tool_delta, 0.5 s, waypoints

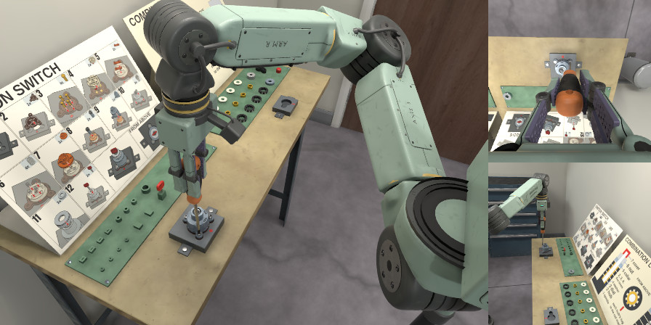R -68 442 407, 0 100 0, -42 0 -91, 30. Base. Camera 1457, 2 71 71, 100 -4 0

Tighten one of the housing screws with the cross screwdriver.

R501500504500499610491 B500500500
